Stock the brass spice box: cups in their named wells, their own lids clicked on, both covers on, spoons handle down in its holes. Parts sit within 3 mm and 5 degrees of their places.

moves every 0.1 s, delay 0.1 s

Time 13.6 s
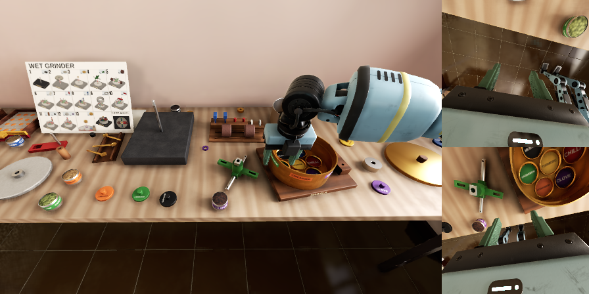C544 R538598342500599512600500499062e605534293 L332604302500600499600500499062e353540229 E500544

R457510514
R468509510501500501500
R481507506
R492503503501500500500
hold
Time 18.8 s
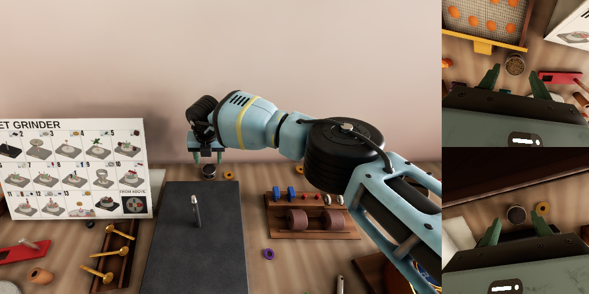C544 R489617361500599513600500500062e547550303 L331619300500600499600500499062e353542230 E500544

hold
hold
R500506499 L500507499
R500514498 L500514498
R500522498 L500521498
R500524498500500501500 L500524498
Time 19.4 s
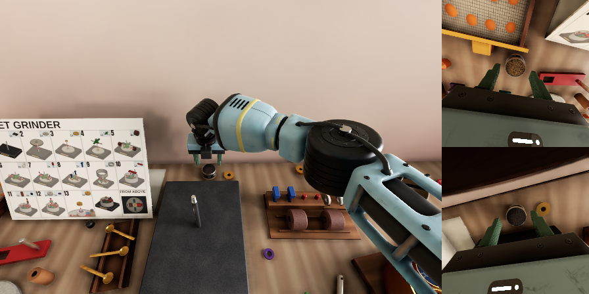C544 R489620360500599514600500500062e547552303 L331622299500600499600500499062e353543230 E500544

R500519499 L501520499
R501513500500501500476 L500513500500500500476
R500506500500500500500
L500502500
hold
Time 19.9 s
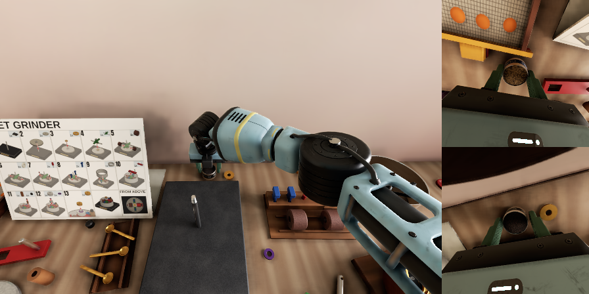C544 R490629360499599514600501500049e546557302 L331630299500600499600500499048e354546232 E500544

R500498500 L500499500
R500490500 L500491500
R501478499500499500500 L501479501
R506463497500497500500 L501463501
R511453494500494500500 L503451501
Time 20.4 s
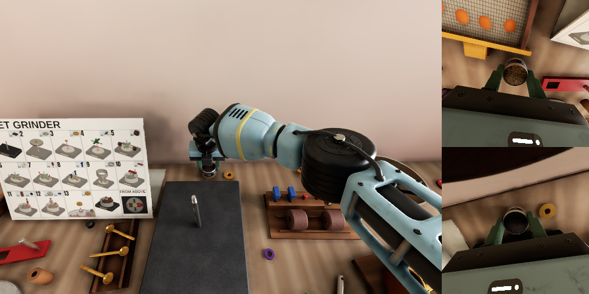C544 R490624360499599514600501501048e548554303 L331626299500600499600500499048e353544231 E500544

R519452489500490500500 L505445502500501500500
R528458483500488500500 L508446503
R536468479499487500500 L512447506500502500500
R542477475499487500500 L518449508
R546487472499487500500 L525454511499502500500
